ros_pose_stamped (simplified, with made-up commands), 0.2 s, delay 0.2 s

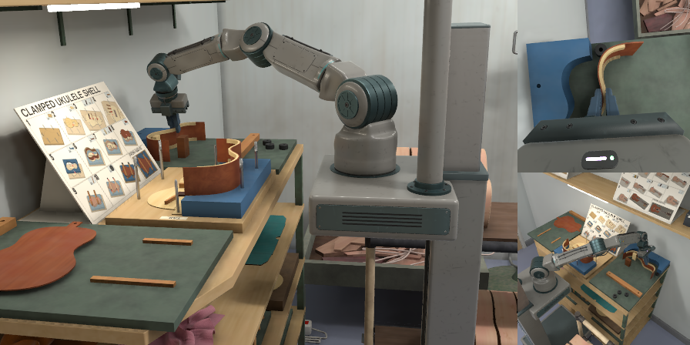R 677 -410 957, 0 -38 -92, -100 0 0, 7. Base. Camera 33 1357 1346, 20 -94 -28, -98 -20 -4
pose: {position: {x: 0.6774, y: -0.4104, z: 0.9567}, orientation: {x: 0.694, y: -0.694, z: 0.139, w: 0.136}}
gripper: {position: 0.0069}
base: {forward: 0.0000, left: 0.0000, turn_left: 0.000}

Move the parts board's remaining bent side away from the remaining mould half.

pose: {position: {x: 0.6775, y: -0.4106, z: 0.9784}, orientation: {x: 0.693, y: -0.694, z: 0.139, w: 0.136}}
gripper: {position: 0.0000}
base: {forward: -0.0001, left: 0.0000, turn_left: -0.001}
